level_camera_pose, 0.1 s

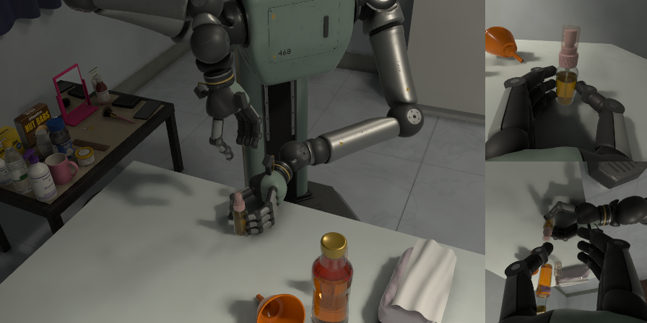R -51 634 924, 17 98 -9, 67 -4 74, 39, tips 0 -30 146, 23 26 147, 0 26 147, -23 26 147. L -52 795 867, -57 12 -82, -82 1 57, 29, tips 0 24 144, 23 -23 147, 0 -23 147, -23 -23 147. Camera 1551, -4 59 81, 100 6 0
R487659481517598491567496574039t500500500i500500500m500500500r500500500 L487699467443512418418501557029t500500500i500500500m500500500r500500500

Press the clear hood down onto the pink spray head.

R487656484516598491567495574037t500502499 L487699467443512418418501557030i500499500m500499500r500499500
